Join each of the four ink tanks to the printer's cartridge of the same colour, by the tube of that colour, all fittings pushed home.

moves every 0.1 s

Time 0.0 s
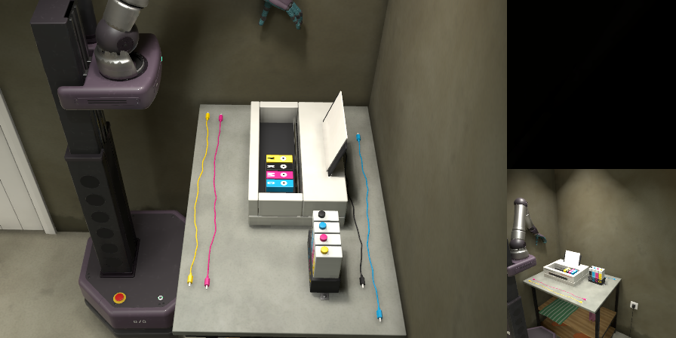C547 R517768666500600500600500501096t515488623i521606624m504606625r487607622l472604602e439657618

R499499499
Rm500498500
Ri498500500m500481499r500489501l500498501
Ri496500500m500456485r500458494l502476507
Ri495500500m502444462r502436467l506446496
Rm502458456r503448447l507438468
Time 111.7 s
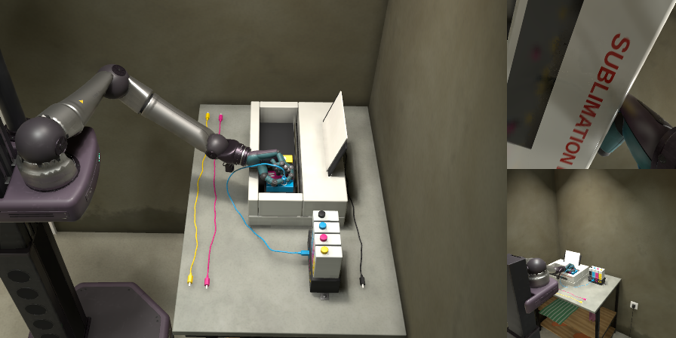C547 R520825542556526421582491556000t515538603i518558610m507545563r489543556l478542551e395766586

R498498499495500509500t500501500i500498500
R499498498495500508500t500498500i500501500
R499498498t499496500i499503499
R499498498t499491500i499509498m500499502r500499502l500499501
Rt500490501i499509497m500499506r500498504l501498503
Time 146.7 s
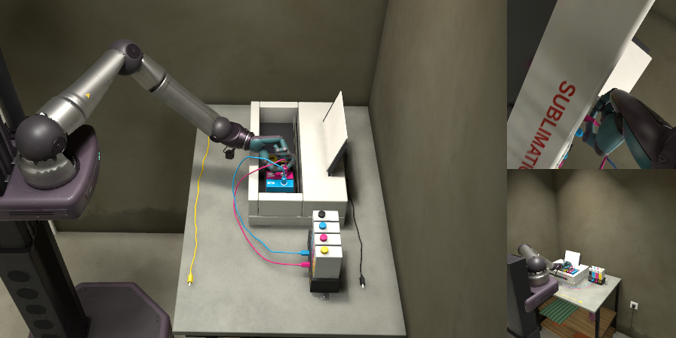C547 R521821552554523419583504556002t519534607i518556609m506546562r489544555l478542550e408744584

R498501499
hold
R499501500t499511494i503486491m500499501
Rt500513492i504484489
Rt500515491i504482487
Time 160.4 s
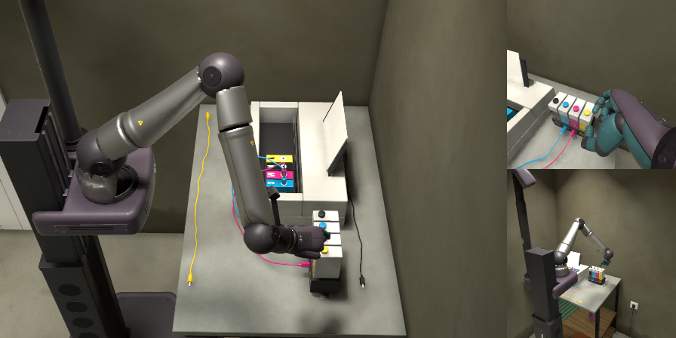C547 R528798472499586550600500503014t517527606i517568608m506543574r490540566l479539559e478694501

hold
hold
hold
hold
hold
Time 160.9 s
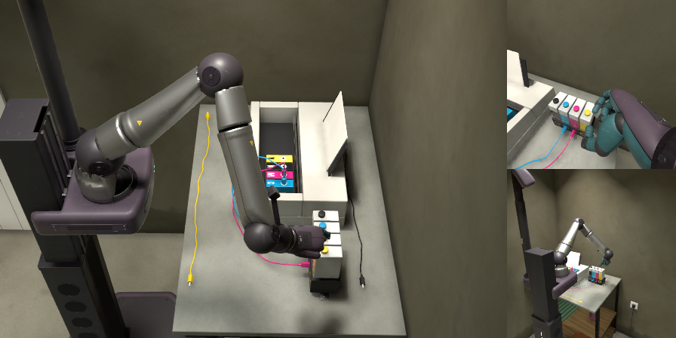C547 R528798472499586550600500503014t517527606i517568608m506543574r490540566l479539559e478695501

R502503498
R506509496
R514519493500501500500
R522527490500502500500
R530537488
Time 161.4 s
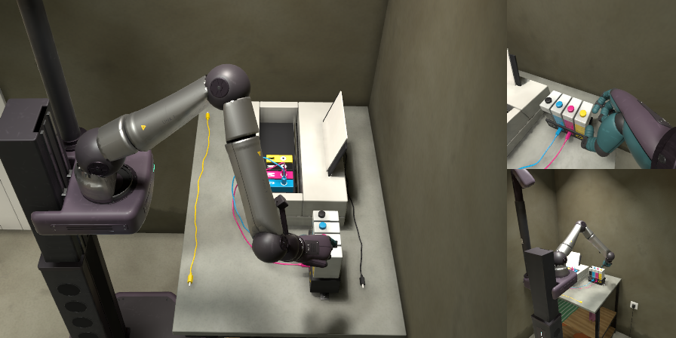C547 R535806469499586550600500502014t517527606i517568608m506543574r490540566l479539559e482700498

R535543488500502500500
R538548491
R540549494
R541549497499501499500
R542549499e514555489
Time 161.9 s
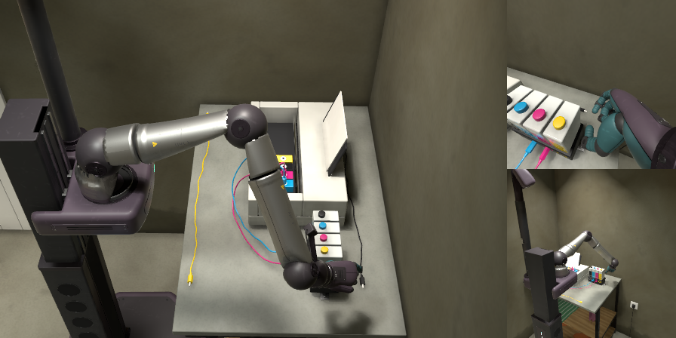C547 R553828466499586550600501501014t517527606i517568608m506543574r490540566l479539559e491721491

R542549499
R542548500
R538544500
R532537500
R522526500
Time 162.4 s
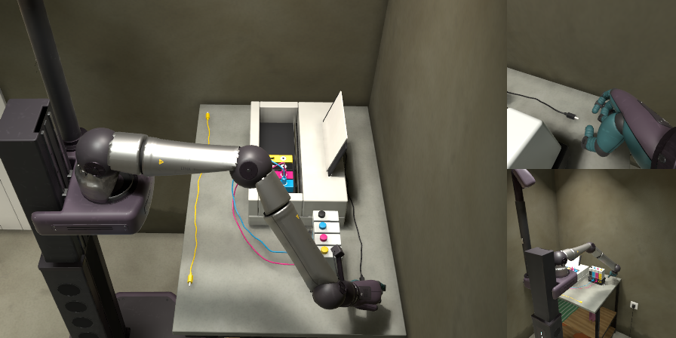C547 R570848466499586550600501501014t517527606i517568608m506543574r490540566l479539559e494746484

R514516500
R507508500
R503503500
hold
hold
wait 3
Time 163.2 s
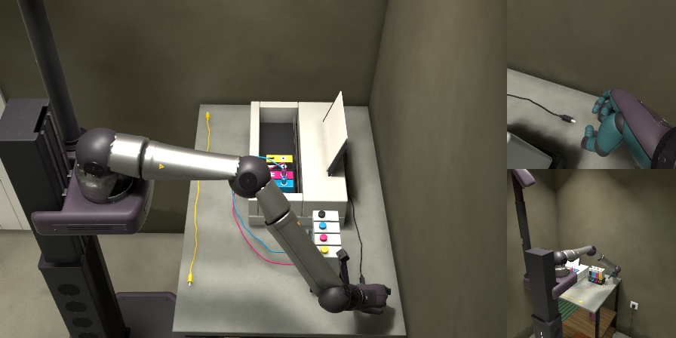C547 R573851466500587550600500500014t517527606i517568608m506543574r490540566l479539559e493752482

R499499501
hold
hold
hold
R499501504
R499503511
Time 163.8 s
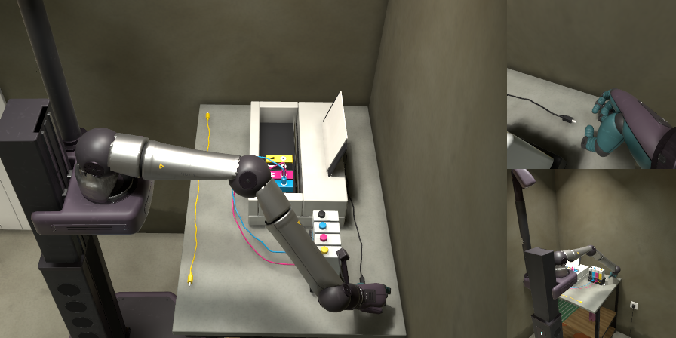C547 R573851467500587550600500500014t517527606i517568608m506543574r490540566l479539559e493752482

R498508522
R498512530
R498516532
R498517528500499500500
R498516519
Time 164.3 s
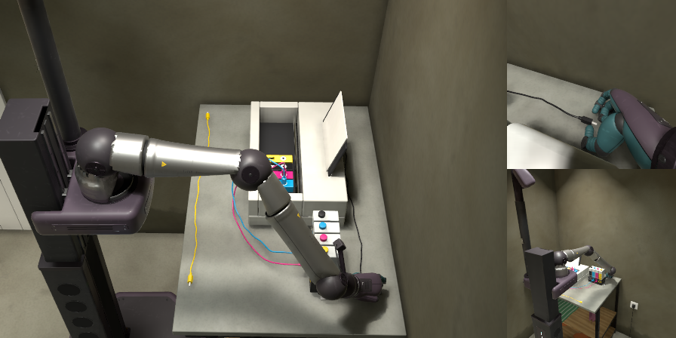C547 R572858479500587550600500501014t517527606i517568608m506543574r490540566l479539559e494754489

R499513510
R499510504
R499506501
hold
hold
Rt500505500i500495500
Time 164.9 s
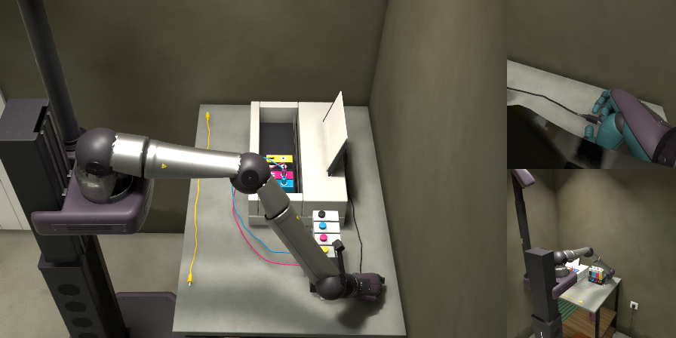C547 R572861481500587550600500501014t518526606i517568607m506543574r490540566l479539559e494757489

hold
hold
Ri501495500
hold
Rt499501500i500496500
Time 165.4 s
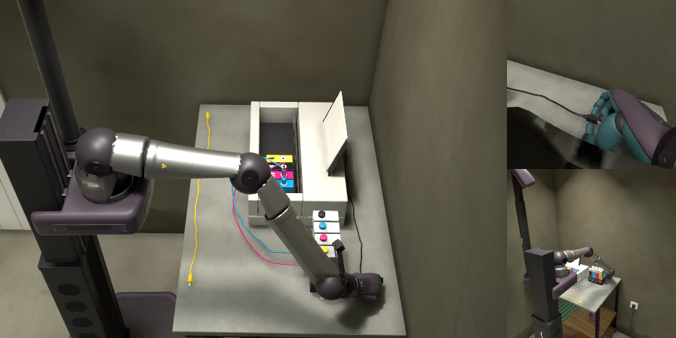C547 R573861481500587550600500501006t518531606i518561607m506543574r490540566l479539559e494757489

Rt499502500i500495500
Rt499503500
Rt500501500i500500501
Rt500502499i500499499m500500499
Rt500504498i501497498m500500497r500500497l501501498
Rt500505497i501495497
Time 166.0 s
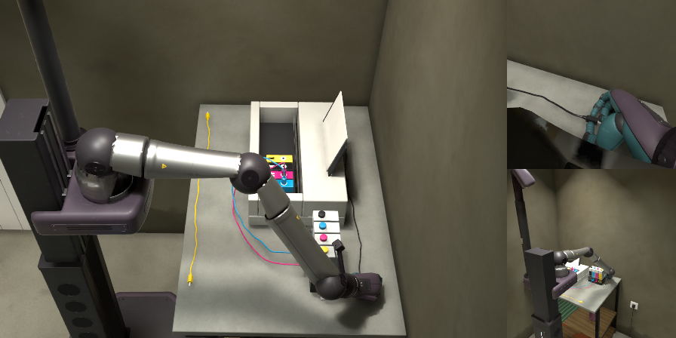C547 R573861481500587550600500501003t518533606i518559607m506543573r490540565l479539559e494757489

Rt500504498m500500497r500500497l501501497
Rt500505498i501494497m500500497r500500497l501500497
Ri501494498m500500497
Rm500500497r500500497l500500498
hold
